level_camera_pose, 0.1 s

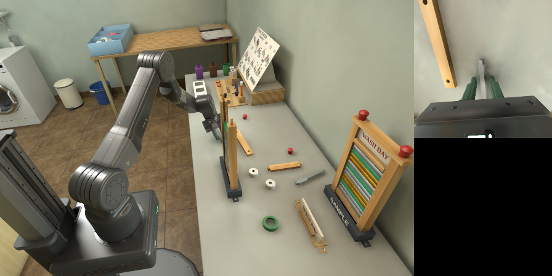R -4 796 1017, 25 97 7, -93 26 -25, 28. Base. Camera 814, -6 62 78, 100 9 0
R499699504525597507407526475028 B500500500

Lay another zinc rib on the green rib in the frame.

R499699504525597507407526475000
